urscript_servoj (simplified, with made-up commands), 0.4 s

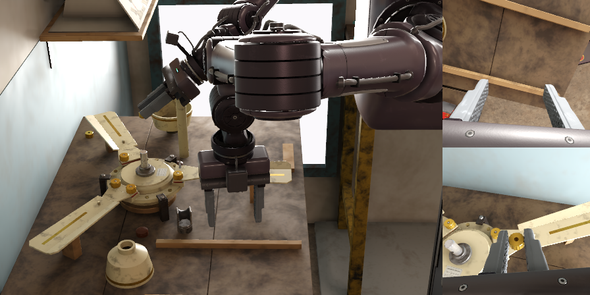R joints 79 71 -107 122 -9 -36 -89, 550 -199 154, 79 21 -58, 29 -96 3, 18. L joints 112 47 -120 132 -70 2 -88, 346 169 143, 0 -1 -100, -98 -18 0, 67. Torso joints 751. Base. Camera 290 1168 861, 6 -86 -50, -100 -6 -3
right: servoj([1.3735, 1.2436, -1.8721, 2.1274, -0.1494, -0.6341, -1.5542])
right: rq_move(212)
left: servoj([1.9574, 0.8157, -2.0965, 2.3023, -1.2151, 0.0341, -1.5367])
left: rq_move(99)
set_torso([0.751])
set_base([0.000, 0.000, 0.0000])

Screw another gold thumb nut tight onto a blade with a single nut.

right: servoj([1.3024, 1.0708, -1.9560, 2.0227, 0.0292, -0.7081, -1.5669])
right: rq_move(230)
left: servoj([1.9607, 0.8181, -2.0946, 2.3072, -1.2171, 0.0361, -1.5339])
set_torso([0.749])
set_base([0.000, 0.000, -0.0002])
